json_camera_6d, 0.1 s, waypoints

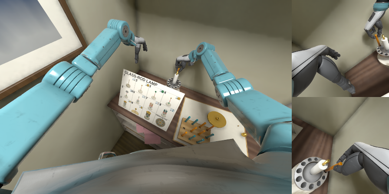R 241 -202 719, 0 57 82, -57 -68 47, 1, tips 17 35 125, 16 57 125, 7 45 63. L -29 -259 602, 10 47 88, -47 80 -38, 96, tips 15 12 123, 21 -106 124, 4 -106 125. Base. Camera 700, 0 -57 -82
{"right": {"position": [0.241, -0.202, 0.719], "rotation": [-0.824, 0.464, -0.325, -0.567, -0.679, 0.466], "gripper": 0.001, "thumb": [0.017, 0.035, 0.125], "index": [0.016, 0.057, 0.125], "middle": [0.007, 0.045, 0.063]}, "left": {"position": [-0.029, -0.259, 0.602], "rotation": [0.880, 0.372, -0.296, -0.465, 0.801, -0.378], "gripper": 0.096, "thumb": [0.015, 0.012, 0.123], "index": [0.021, -0.106, 0.124], "middle": [0.004, -0.106, 0.125]}, "base": [0.000, 0.000, 0.000]}

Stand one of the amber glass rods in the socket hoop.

{"right": {"position": [0.241, -0.198, 0.724], "rotation": [-0.824, 0.466, -0.323, -0.567, -0.690, 0.451], "gripper": 0.000, "thumb": [0.018, 0.043, 0.122], "index": [0.017, 0.050, 0.123], "middle": [0.007, 0.045, 0.063]}, "left": {"position": [-0.030, -0.260, 0.601], "rotation": [0.880, 0.372, -0.296, -0.465, 0.801, -0.377], "gripper": 0.096, "thumb": [0.015, 0.012, 0.123], "index": [0.021, -0.106, 0.124], "middle": [0.004, -0.106, 0.125]}, "base": [0.000, 0.000, 0.000]}
